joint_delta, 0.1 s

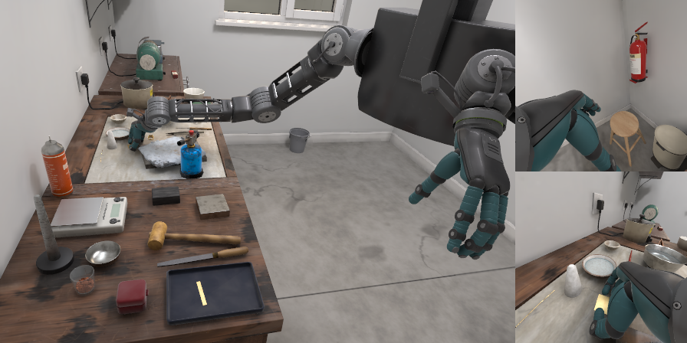R joints 9 41 17 65 -2 -65 99, 461 -779 797, 40 -13 -91, -35 -94 -1, 16, tips 17 24 106, 17 67 108, 6 44 69, -10 40 61. L joints 84 61 -72 140 53 -109 124, 450 225 1109, 29 -17 -94, -63 -78 -6, 96, tips 15 12 123, 21 -106 124, 4 -106 125, -13 -107 122. Torso joints 354. Base. Camera 927 320 1401, -62 -60 -51, -73 68 9

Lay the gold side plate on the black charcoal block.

R497503506512506489494498t500501499i500498500m500500498r500501499 L500499500500500500500500 B500500500
